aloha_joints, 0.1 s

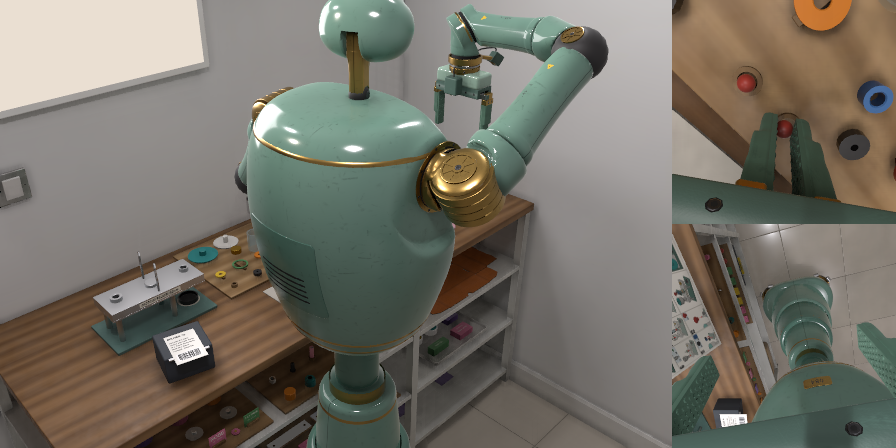R joints 123 8 -97 95 -90 103 -129, 348 26 581, 0 0 -100, 0 -100 0, 110. L joints 7 43 -5 44 71 -71 118, 277 597 39, 0 1 -100, 78 62 1, 12. Torso joints 568. Base. Camera -783 -835 1113, 58 66 -48, 74 -67 -3
[0.126, 0.749, -0.089, 0.764, 1.238, -1.240, 2.051, 0.11, 2.155, 0.145, -1.698, 1.661, -1.571, 1.803, -2.249, 1.00, 0.568, 0.000, 0.000, 0.000]

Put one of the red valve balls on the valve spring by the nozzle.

[-0.133, 0.844, -0.005, 1.055, 1.331, -1.289, 2.103, 0.08, 2.156, 0.146, -1.698, 1.662, -1.572, 1.803, -2.248, 1.00, 0.568, 0.000, 0.000, 0.000]
